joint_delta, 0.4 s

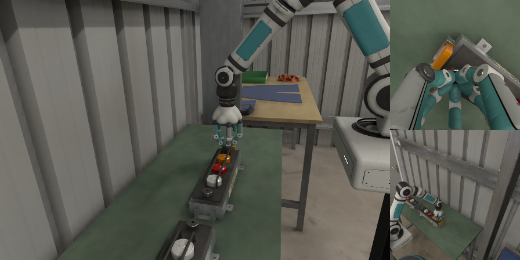R joints 10 22 118 0 40 -84, 516 -81 84, 1 0 -100, 28 96 0, 7, tips 0 -12 143, 11 -4 143, 7 9 143, -6 9 143, -11 -4 143. Torso joints 692. Base. Camera 338 824 490, 30 -89 -35, -95 -30 -4

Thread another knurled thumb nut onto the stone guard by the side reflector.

R500503502500499657516t500492505i507499504m503505503r495506504l493498504 B500500500
